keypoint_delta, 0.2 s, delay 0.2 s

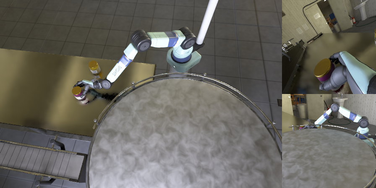R -513 1159 585, -73 37 -57, -62 -1 79, 85, tips 15 -2 125, 21 97 126, 4 99 125, -12 99 122, -28 98 105. Camera 1223, -4 90 43, 100 5 0

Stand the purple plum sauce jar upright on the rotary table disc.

R493504494496501503502501496t500504499i500497500m500495500r500495500l500500500
